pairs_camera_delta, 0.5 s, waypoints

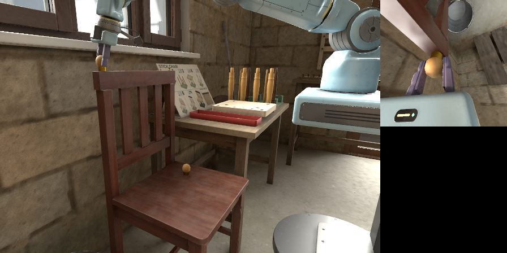R -257 -192 681, -21 96 20, 65 29 -71, 32. Camera 892, 1 -97 -25

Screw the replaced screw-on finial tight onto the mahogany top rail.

position x=-16 y=-3 z=-6 rotation rx=-15.2 ry=+53.0 rz=+14.5 grip=-9
